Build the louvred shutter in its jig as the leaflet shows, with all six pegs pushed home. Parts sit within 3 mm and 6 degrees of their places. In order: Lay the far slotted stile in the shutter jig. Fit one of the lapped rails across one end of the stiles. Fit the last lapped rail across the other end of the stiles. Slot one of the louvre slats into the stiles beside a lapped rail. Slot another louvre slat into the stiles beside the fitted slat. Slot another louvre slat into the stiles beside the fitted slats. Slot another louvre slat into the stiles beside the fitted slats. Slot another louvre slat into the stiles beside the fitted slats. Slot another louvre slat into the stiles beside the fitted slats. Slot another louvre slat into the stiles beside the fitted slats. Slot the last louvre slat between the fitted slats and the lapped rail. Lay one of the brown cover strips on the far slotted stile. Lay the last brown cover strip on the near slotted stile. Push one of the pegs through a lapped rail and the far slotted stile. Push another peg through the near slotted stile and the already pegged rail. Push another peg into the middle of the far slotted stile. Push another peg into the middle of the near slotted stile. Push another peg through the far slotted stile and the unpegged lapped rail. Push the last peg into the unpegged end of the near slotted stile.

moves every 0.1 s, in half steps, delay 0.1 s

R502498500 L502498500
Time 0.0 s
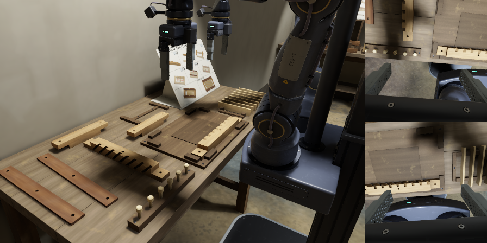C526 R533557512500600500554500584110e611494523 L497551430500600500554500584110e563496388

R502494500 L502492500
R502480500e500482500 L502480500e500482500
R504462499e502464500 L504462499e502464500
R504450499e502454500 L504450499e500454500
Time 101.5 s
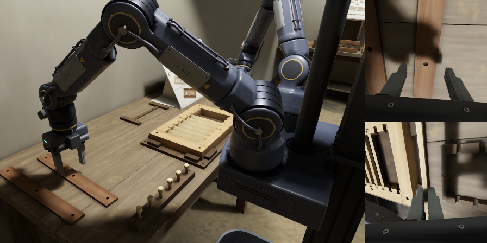C526 R555607526469582452544557569006e587489520 L420619411500600500559500581060e476511385

R432500409475500516500e467516515
R440508415482500513500
R449516428488500508500
R470520452
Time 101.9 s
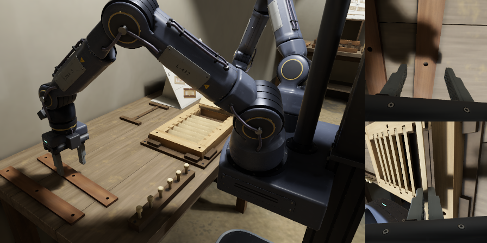C526 R542609509462571441538570560006e580493523 L420619411500600500559500581060e476511385

R484518475
R495510491
hold
hold
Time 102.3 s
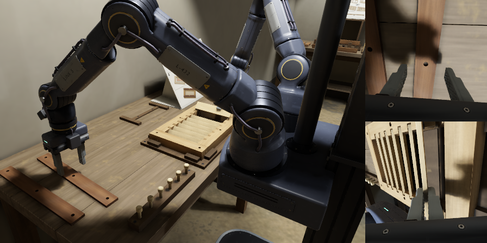C526 R539611505462571441538570560006e578494524 L420619411500600500559500581060e476511385

hold
R500502498
R499506494
R499508494
R499506494
R499506496
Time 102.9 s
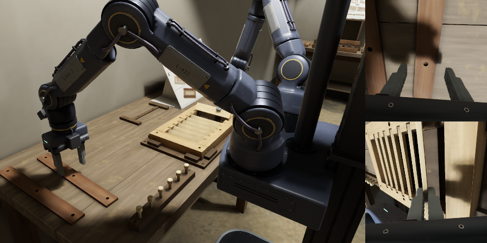C526 R539612505462571441538570560006e577495525 L420619411500600500559500581060e476511385

R499508494
R499508494
R499506494
R499506494
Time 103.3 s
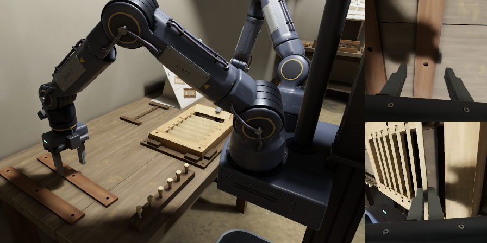C526 R538614503462571441538570560006e576497526 L420619411500600500559500581060e476511385

R497506493
R497508491
R497508491
R497508491
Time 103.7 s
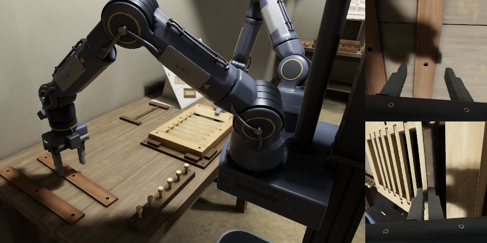C526 R537616502462571441538570560006e574498527 L420619411500600500559500581060e476511385

R497506493
R497506493
R497508491
R497508491
